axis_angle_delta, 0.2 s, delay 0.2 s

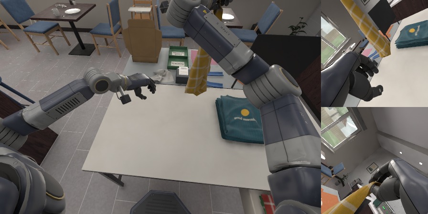R 700 -146 1432, 54 -58 -60, 61 -22 76, 0, tips 16 45 122, 22 57 125, 4 54 124, -13 51 121, -28 53 109. L 526 100 1138, 21 -23 -95, -65 69 -31, 30, tips 15 -24 124, 22 -69 125, 4 -69 125, -12 -70 121, -28 -72 110. Base. Head 5 52. Camera 110 8 1584, 61 5 -79, 9 -100 0

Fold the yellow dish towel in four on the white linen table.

right position: -0.4 0.8 -0.1; rotation: -0.93 0.23 0.28 11.6; thumb: 0.2 1.3 -0.6; index: -0.1 -1.1 -0.4; middle: 0.0 -0.4 -0.2; ring: 0.0 0.0 0.0; little: 0.0 0.1 0.0
left position: 0.0 0.0 0.0; gripper: 3.0; thumb: 0.0 0.1 0.0; index: 0.0 0.0 0.0; middle: 0.0 0.0 -0.1; ring: 0.0 0.0 0.0; little: 0.0 0.0 0.0
base: 0.0 0.0 0.0
